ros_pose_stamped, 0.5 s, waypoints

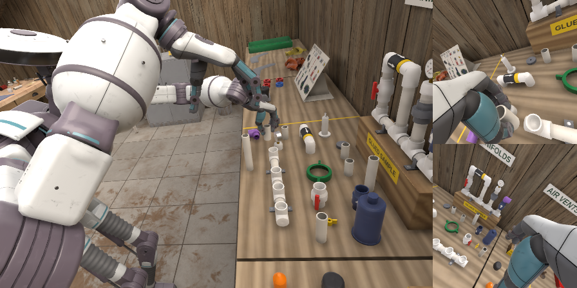R 641 -167 524, 0 0 -100, 100 0 0, 119, tips 21 -14 152, 30 130 154, 6 130 155. L 761 312 162, -2 1 -100, -79 -62 1, 25, tips 22 -35 153, 33 -80 154, 9 -80 154. Base. Camera 706 -726 757, -15 84 -52, 98 7 -18
right_pose: {position: {x: 0.6415, y: -0.1672, z: 0.5237}, orientation: {x: -0.707, y: -0.707, z: 0.000, w: 0.000}}
right_gripper: {position: 0.1190}
right_thumb: {thumb_x: 0.0213, thumb_y: -0.0136, thumb_z: 0.1519}
right_index: {index_x: 0.0300, index_y: 0.1296, index_z: 0.1536}
right_middle: {middle_x: 0.0057, middle_y: 0.1303, middle_z: 0.1545}
left_pose: {position: {x: 0.7613, y: 0.3125, z: 0.1625}, orientation: {x: -0.900, y: 0.437, z: 0.011, w: 0.002}}
left_gripper: {position: 0.0249}
left_thumb: {thumb_x: 0.0219, thumb_y: -0.0348, thumb_z: 0.1525}
left_index: {index_x: 0.0332, index_y: -0.0803, index_z: 0.1543}
left_middle: {middle_x: 0.0091, middle_y: -0.0798, middle_z: 0.1540}
base: {forward: 0.0000, left: 0.0000, turn_left: 0.000}

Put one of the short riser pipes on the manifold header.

right_pose: {position: {x: 0.6412, y: -0.1672, z: 0.5239}, orientation: {x: -0.707, y: -0.707, z: 0.000, w: 0.000}}
left_pose: {position: {x: 0.7776, y: 0.2770, z: 0.1563}, orientation: {x: -0.869, y: 0.494, z: 0.009, w: -0.002}}
left_gripper: {position: 0.0100}
left_thumb: {thumb_x: 0.0221, thumb_y: -0.0488, thumb_z: 0.1487}
left_index: {index_x: 0.0323, index_y: -0.0742, index_z: 0.1527}
left_middle: {middle_x: 0.0089, middle_y: -0.0734, middle_z: 0.1517}
